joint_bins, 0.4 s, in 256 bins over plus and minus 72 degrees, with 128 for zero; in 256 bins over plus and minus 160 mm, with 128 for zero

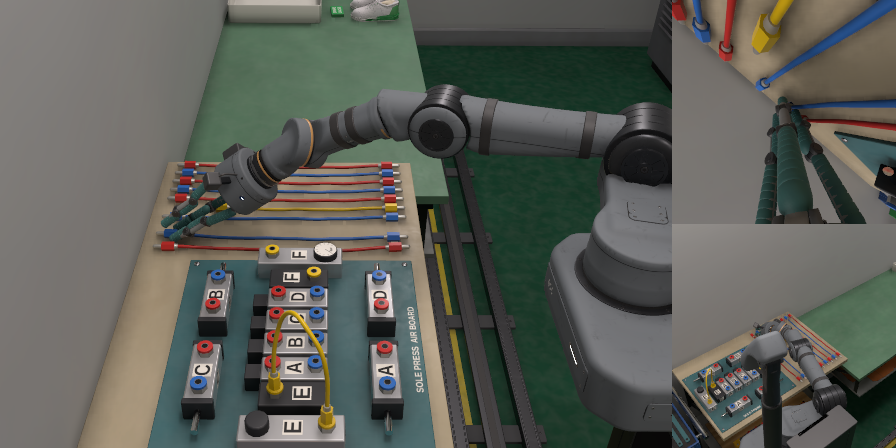R joints 104 -86 85 34 46 19 26, 740 -325 21, 79 -4 -61, -61 3 -79, 19. Torso joints 862. Base. Camera 460 806 853, 0 -81 -59, -100 0 1

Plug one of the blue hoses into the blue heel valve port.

132 124 120 135 126 128 131 1 128 128 128 128
